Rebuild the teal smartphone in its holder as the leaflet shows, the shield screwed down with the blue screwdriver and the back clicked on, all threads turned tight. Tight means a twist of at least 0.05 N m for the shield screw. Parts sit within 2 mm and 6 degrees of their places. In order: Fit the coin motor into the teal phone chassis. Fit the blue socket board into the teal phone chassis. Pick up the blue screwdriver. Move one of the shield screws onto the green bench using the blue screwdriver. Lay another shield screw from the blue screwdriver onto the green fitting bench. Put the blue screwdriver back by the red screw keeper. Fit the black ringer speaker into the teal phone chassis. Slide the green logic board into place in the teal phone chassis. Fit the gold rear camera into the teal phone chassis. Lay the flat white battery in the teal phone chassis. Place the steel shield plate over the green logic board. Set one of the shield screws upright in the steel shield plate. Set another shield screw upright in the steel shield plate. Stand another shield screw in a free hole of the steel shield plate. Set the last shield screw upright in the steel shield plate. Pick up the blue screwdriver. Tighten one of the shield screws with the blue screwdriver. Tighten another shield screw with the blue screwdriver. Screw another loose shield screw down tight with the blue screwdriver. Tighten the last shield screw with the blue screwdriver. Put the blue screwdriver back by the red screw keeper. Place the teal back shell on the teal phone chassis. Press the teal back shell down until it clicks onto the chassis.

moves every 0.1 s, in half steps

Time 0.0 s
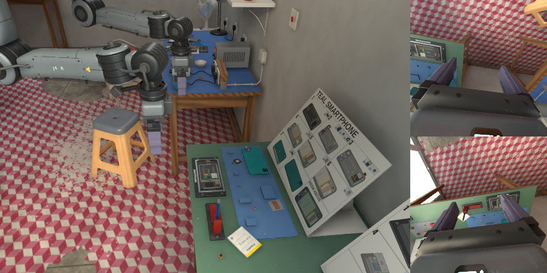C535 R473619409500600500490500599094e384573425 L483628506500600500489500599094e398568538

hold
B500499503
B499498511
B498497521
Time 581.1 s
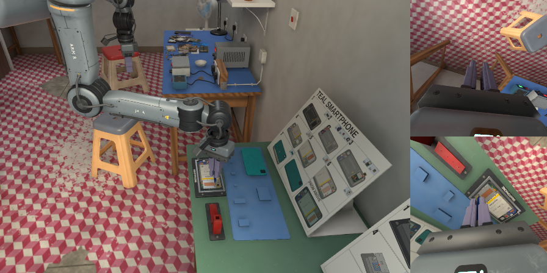C535 R514664427500600500417500556007e424601435 L420637566500600500469500595015e355540580

R491514503501580502500
R492514501501578502500
R492514503501574502500
R492514503501570502500
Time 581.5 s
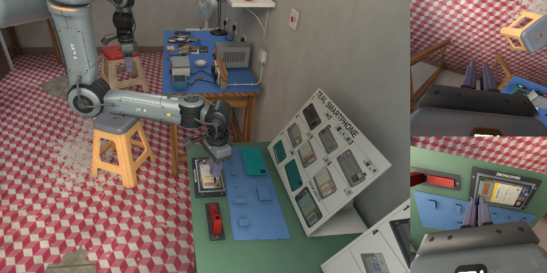C535 R514664427500600500461500592007e424601435 L420637566500600500469500595015e355540580

R492514503500554500500
R492514501500536500500
R492514501501518502500
hold
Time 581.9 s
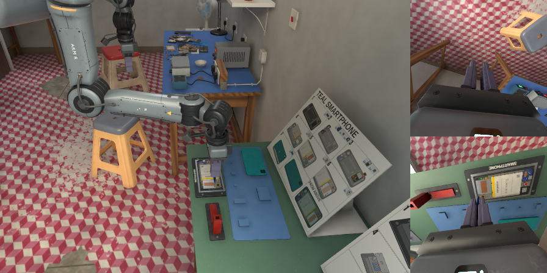C535 R514664427501600500489500599007e424601435 L420637566500600500469500595015e355540580

hold
R492514501501502502500
hold
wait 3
R496508501
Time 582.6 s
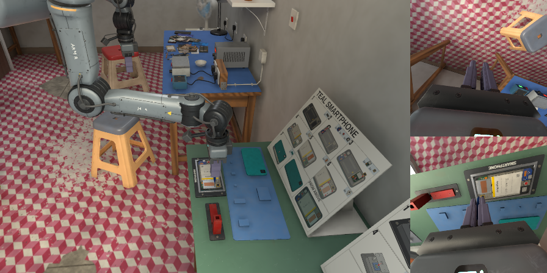C535 R514664427501600500489500599007e424601436 L421637566500600500469500595015e355540580

R500502500
R500498500
R500496500500498500500
R500494500500488500500
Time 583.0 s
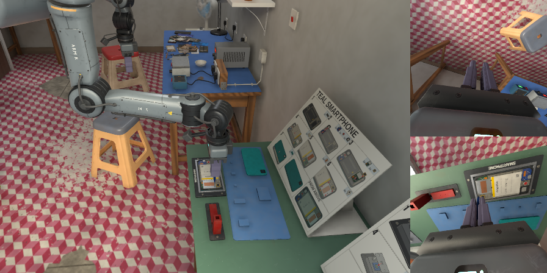C535 R514664427500600500489500599007e425601435 L420637566500600500469500595015e355540580

R500496500500476500500
R499498498500460500500
R499498498500446500500
R497498499500432500500
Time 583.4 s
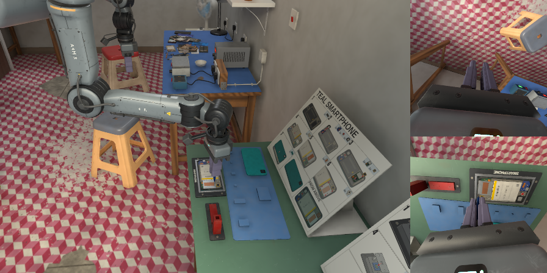C535 R514663427500600500461500592007e424601435 L420637566500600500469500595015e355540580

R496498499500420500500
R491498499500410500500
R491498499500404500500
R489498499500402500500
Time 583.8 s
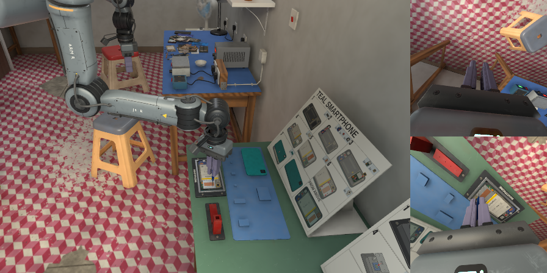C535 R512662426500600500412500547007e423601436 L420637566500600500469500595015e355540580

R489498499502402499500
R489500498502402499500
R489500499500402500500
R489500499500402500500
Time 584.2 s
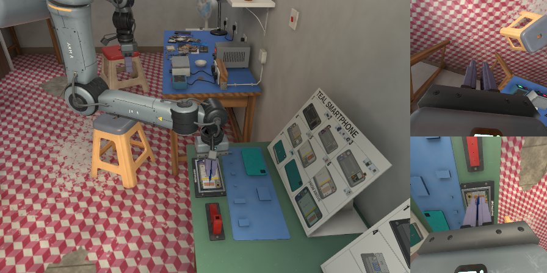C535 R510662426500600500404500473007e422601437 L420637566500600500469500595015e355540580

R489500499500402500500
R489500499500402500500
R491500499501402502500
R494500500501402502500
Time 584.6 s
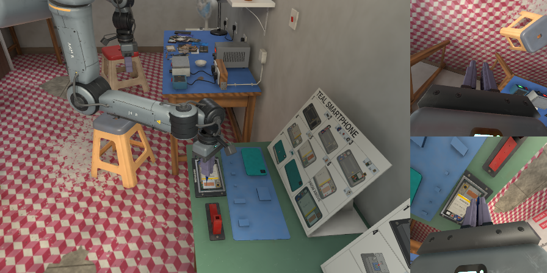C535 R507662426500600500449500414007e424601438 L420637566500600500469500595015e355540580

R494500502500400500500
R496502501500402500500
R498504501500404500500
R501502502502414499500e511500496
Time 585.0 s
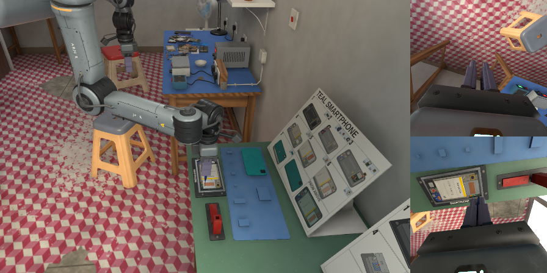C535 R507662426500600500523500403007e428601437 L420637566500600500469500595015e355540580

R498502501501430502500
R498502501500450500500
R502502499500468500500e498502494
R499502498500484500500
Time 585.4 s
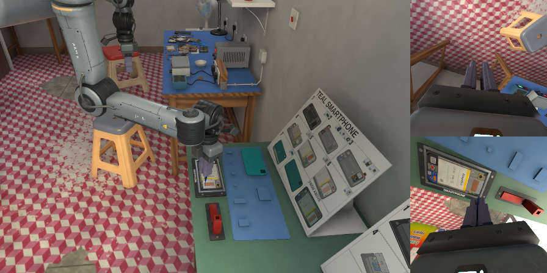C535 R507663426500600500560500420007e429601437 L420637566500600500469500595015e355540580

hold
hold
hold
R501502502
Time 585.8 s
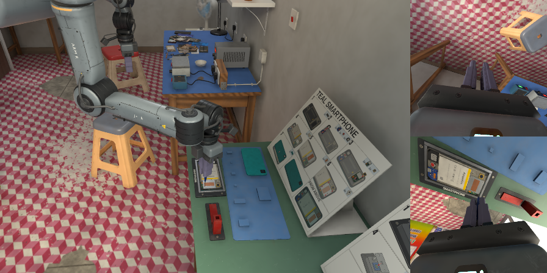C535 R506663426500600500561500421007e429601436 L420637566500600500469500595015e355540580

R501504502
R502504499
hold
hold
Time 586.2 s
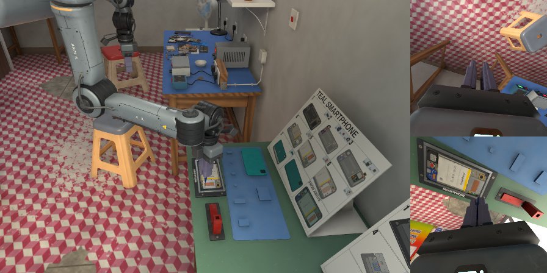C535 R507664426500600500561500421007e429601435 L420637566500600500469500595015e355540580

R501502502
R498504501
R496504501
R496506499500510500500
R496508499500524500500
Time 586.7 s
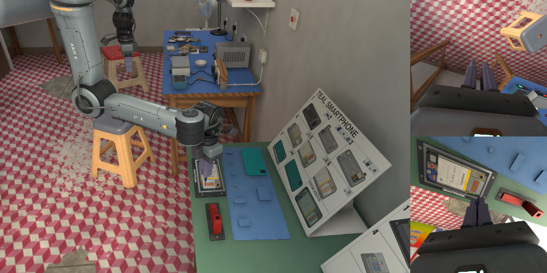C535 R507664426500600500559500419007e428601434 L420637566500600500469500595015e355540580

R496508499501542502500
R496508499501556502500
R494508500500570500500
R494508500500582500500
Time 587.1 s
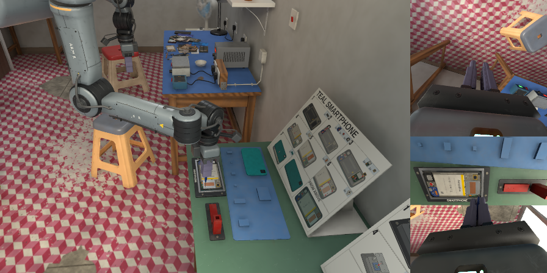C535 R507664426500600500522500402007e425601435 L420637566500600500469500595015e355540580

R496508499501592502500
R496508499501600502500
R494508500501604502500
R494508500501604502500
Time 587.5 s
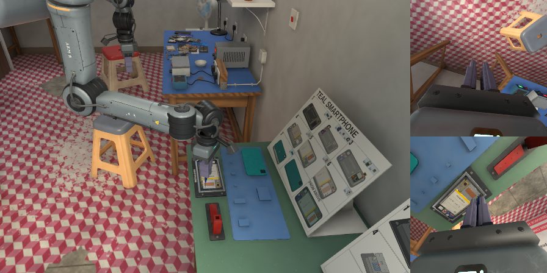C535 R507664426500600500450500413007e421601436 L420637566500600500469500595015e355540580

R494508500501604502500
R494508500501604502500
R494508502501602502500
R494508502500602500500
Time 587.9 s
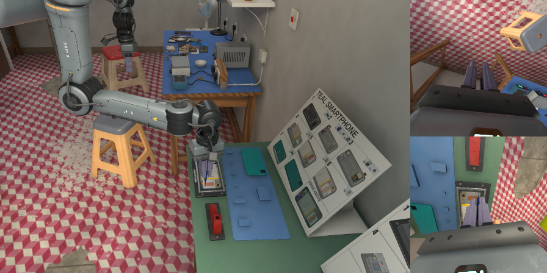C535 R506664426500600500403500474007e418600437 L420637566500600500469500595015e355540580

R494508502500604500500
R494508500503604501500
R494508502503604501500
R494508502500604500500
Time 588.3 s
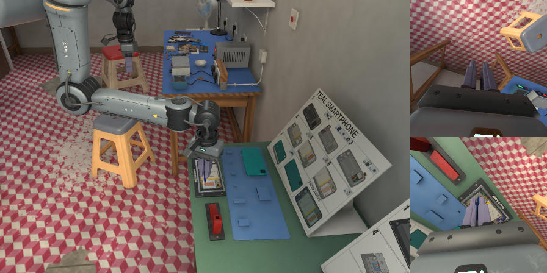C535 R506664426500600500413500550007e416600436 L420637566500600500469500595015e355540580

R494508502500604500500
R496508501501604502500
R496508501503604501500
R496508501502604499500
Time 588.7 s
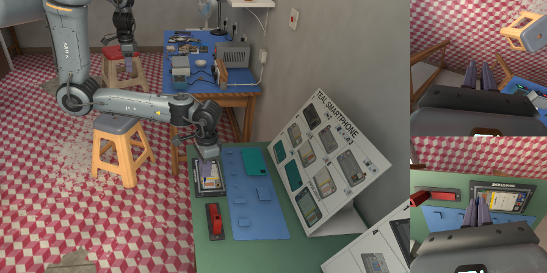C535 R506664426500600500474500597007e417600436 L420637566500600500469500595015e355540580

R496508501500604500500
R496508501501604502500
R496508501500604500500
R496508501500604500500e525502506
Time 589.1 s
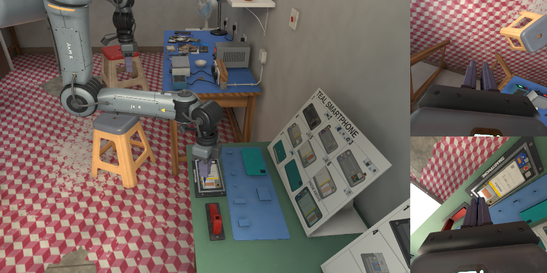C535 R506664426500600500550500586007e419600435 L420637566500600500469500595015e355540580

R496508501500604500500
R498508501501604502500
R498508501500604500500
R496508501500604500500e517502518
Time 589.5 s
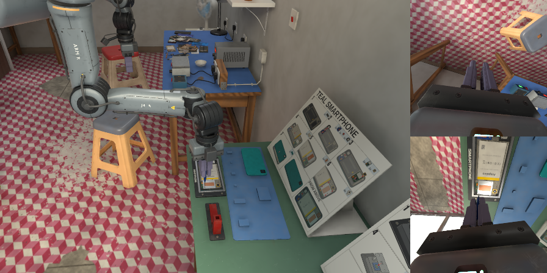C535 R506664427500600500597500525007e426601435 L420637566500600500469500595015e355540580

R496508501500604500500e506500519
R496508501500604500500e501500516
R497508499500604500500e499502511
R497508499500602500500e501502508
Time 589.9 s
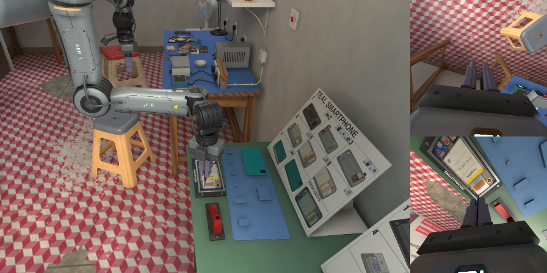C535 R506664427500600500586500449007e427601435 L420637566500600500469500595015e355540580

R496508499500602500500e499500511
R496508499500604500500e499498511
R496508499501606502500e501498510
R496508499501602502500e500498506
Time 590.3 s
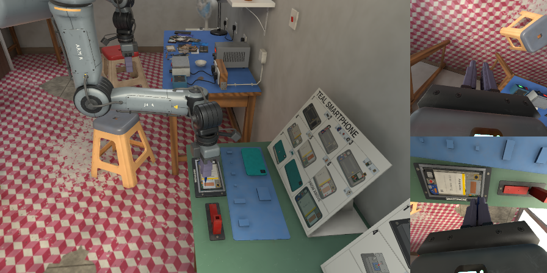C535 R507664426501600500525500403007e427601436 L420637566500600500469500595015e355540580

R496508499501590502500e498500505
R496508499499572503500e499502504
R494508500499552503500e501500508
R494508500500534500500e499500509
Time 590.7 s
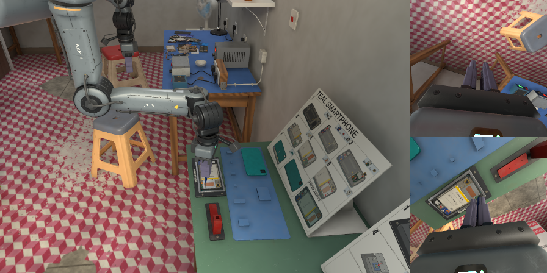C535 R507664426500600500470500405007e427601436 L420637566500600500469500595015e355540580

R494508500500518500500e498502507
Re499500504
hold
hold
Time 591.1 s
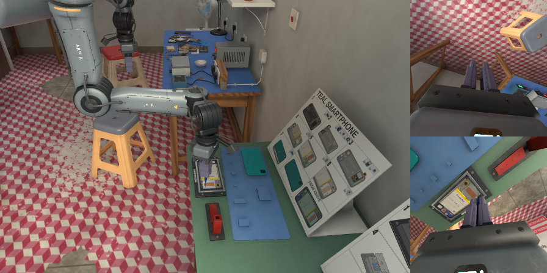C535 R507664426501600500463500407007e427601436 L420637566500600500469500595015e355540580

R498504501
R500500500
R500498500501500502500
R500496500501498502500
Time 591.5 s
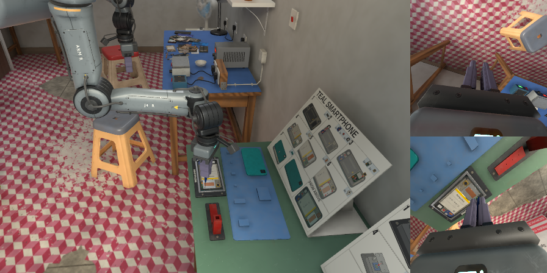C535 R507664426500600500463500407007e428601435 L420637566500600500469500595015e355540580

R500496500500488500500
R501498502500476500500
R501500502500460500500
R500500500500446500500
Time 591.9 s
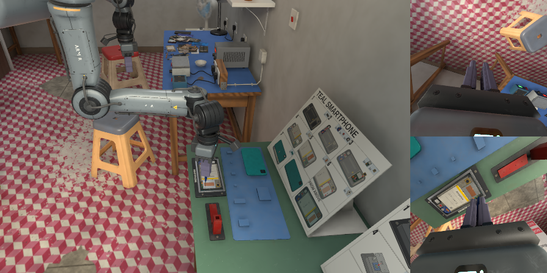C535 R507663426500600500481500402007e427601433 L420637566500600500469500595015e355540580

R498500501500432500500
R498500501502418499500
R501500502502408499500
R501500502499402498500
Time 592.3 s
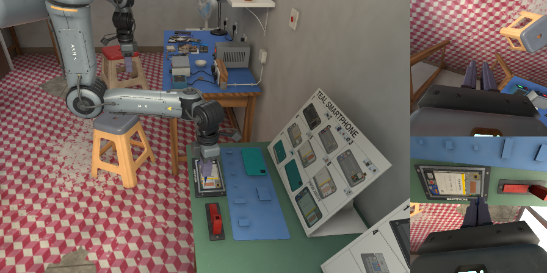C535 R507663426499600500541501409007e423601434 L420637566500600500469500595015e355540580

R500500500499400498500
R498500501500400500500
R498500501500398500500
R500500500502398499500
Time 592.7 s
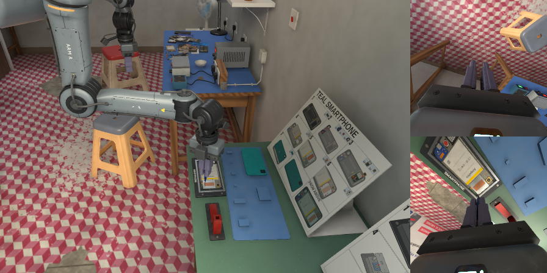C535 R506663427500600500593500464007e419601434 L420637566500600500469500595015e355540580

R498500501502400499500
R498500501500400500500
R499500498500398500500
R499500498500398500500
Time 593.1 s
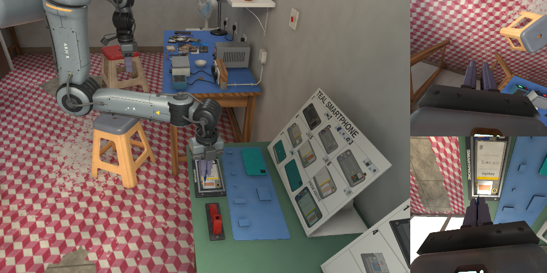C535 R506663426500600500591500540007e417600436 L420637566500600500469500595015e355540580

R500500500500398500500
R499500498500400500500
R499500498500400500500
R500500500500398500500
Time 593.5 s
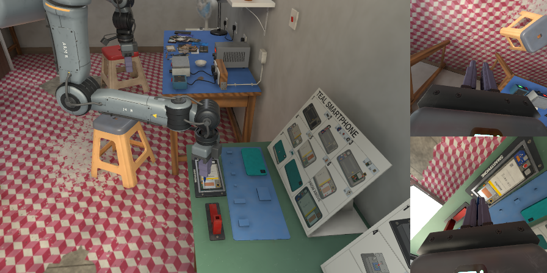C535 R506663426500600500536500593007e416600437 L420637566500600500469500595015e355540580

R500500500500398500500
R501498497500398500500
R501500497500398500500
R500500500501400502500e525502504
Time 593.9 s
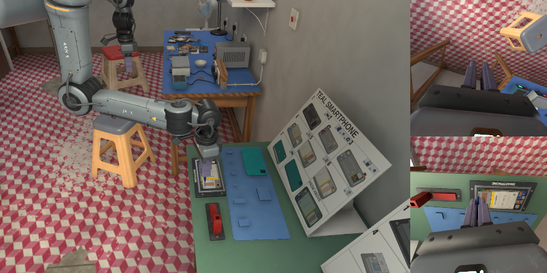C535 R506663426500600500459500591007e418600437 L420637566500600500469500595015e355540580

R500500500501400502500
R502500499502398499500
R502500499502398499500
R503500501500398500500
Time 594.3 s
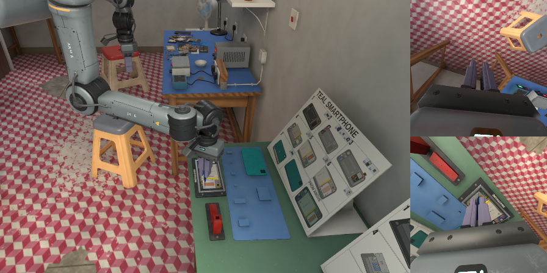C535 R506663426500600501407500536007e424601438 L420637566500600500469500595015e355540580

R502500499498398501500
R500500500500398500500e518500496
R500500500500400500500e507500502
R501500502500400500500e503500501
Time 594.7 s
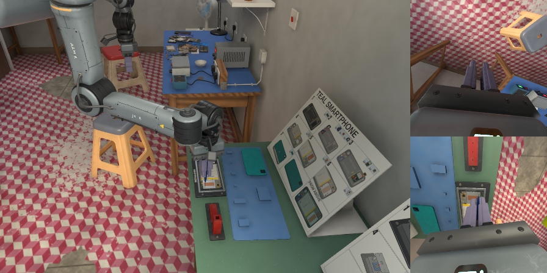C535 R506663426500600500409500459007e427601436 L420637566500600500469500595015e355540580

R501500502500398500500e503500501
R503500501500398500500e502498499
R501500502500398500500e498500501
R501500502500398500500e498500501
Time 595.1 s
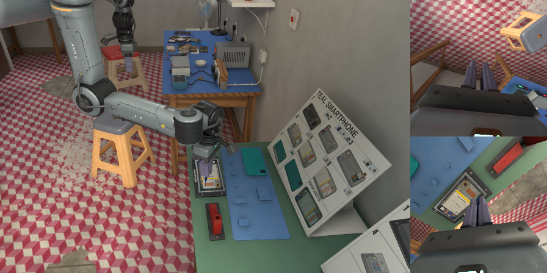C535 R507663426500600500464500407007e428601437 L420637566500600500469500595015e355540580

R498500501500398500500e500500500
R500500500500400500500e504500499
R500500500500412500500
R500500500500428500500e504500501
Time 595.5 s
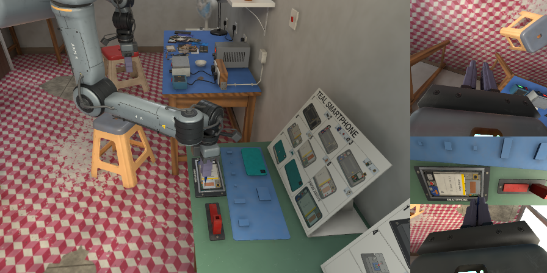C535 R507663426500600500537500407007e429601436 L420637566500600500469500595015e355540580

R500500500500448500500
R499500503500468500500
R500498500500484500500
hold
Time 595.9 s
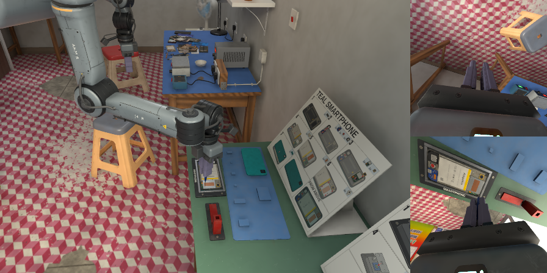C535 R507663426500600500561500421007e429601436 L420637566500600500469500595015e355540580

hold
R500504500
R500506500
R500504500
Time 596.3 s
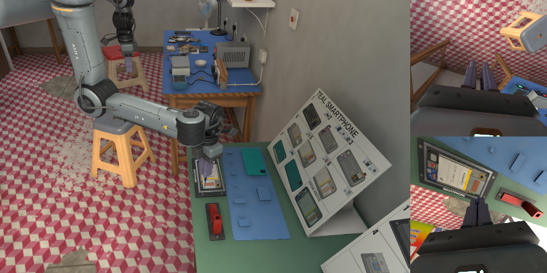C535 R506664426500600500561500421007e429601435 L420637566500600500469500595015e355540580

R501502502
R501502502
hold
R498504501
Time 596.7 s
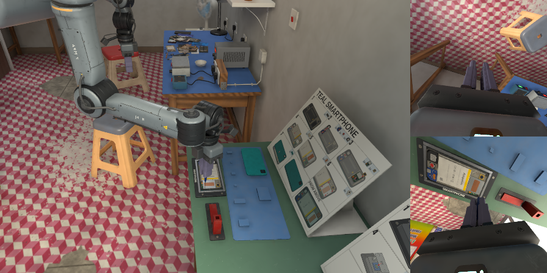C535 R507664426500600500561500421007e429601435 L420637566500600500469500595015e355540580

R496506501
R496508501500510500500
R494510500500524500500
R494510500502542499500
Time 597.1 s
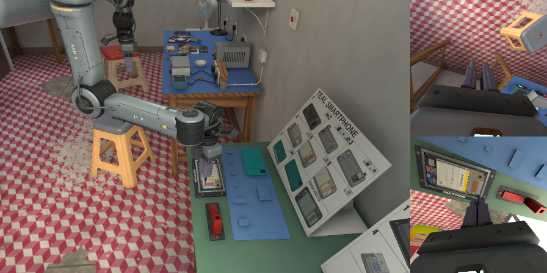C535 R506664426500600500551500414007e428601434 L420637566500600500469500595015e355540580

R496510499502556499500
R496510499501570502500
R496510499501582502500
R494510500500594500500
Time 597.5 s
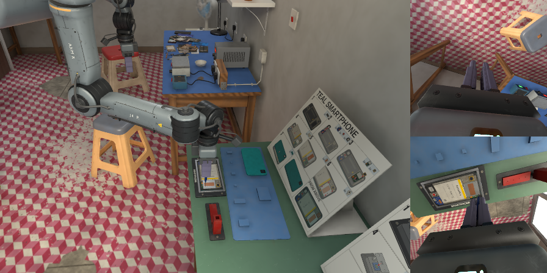C535 R507664426500600500497500400007e425601436 L420637566500600500469500595015e355540580

R494510500500600500500
R494510500501602502500
R494510500501604502500
R494510500501604502500
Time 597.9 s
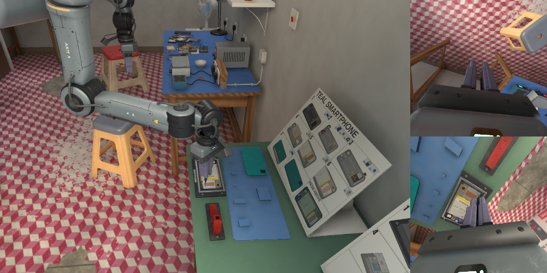C535 R507664426501600499427500431007e420601436 L420637566500600500469500595015e355540580

R494510500503604501500
R494510500501604502500
R494510500501604502500
R492510501501604502500
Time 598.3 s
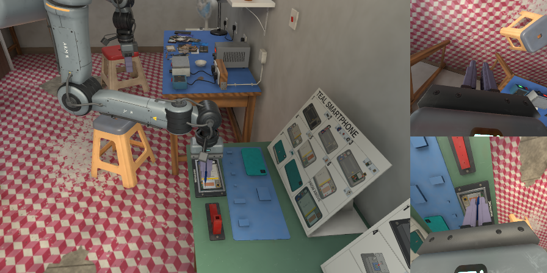C535 R506664426500600500400500503007e417600437 L420637566500600500469500595015e355540580

R492510501501604502500
R492510501501604502500
R492510503501604502500
R492510503501604502500
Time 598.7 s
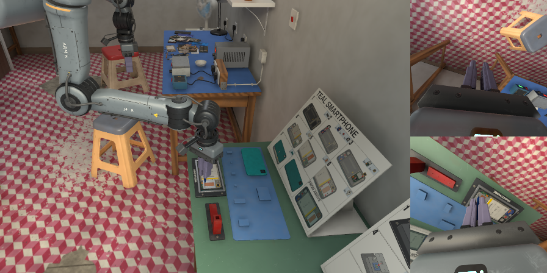C535 R506664426500600500432501573007e416600436 L420637566500600500469500595015e355540580

R492510503501604502500
R492510503503604501500
R494510502503604501500
R494510502501604502500
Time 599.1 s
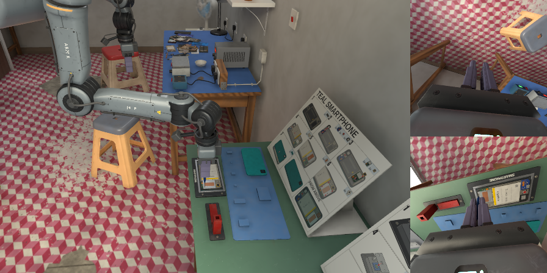C535 R506664426500600500504500600007e417600436 L420637566500600500469500595015e355540580

R495510504501604502500e520500502
R494510502500604500500e523500507
R495510504500604500500e523502511
R494510502503604501500e522502516
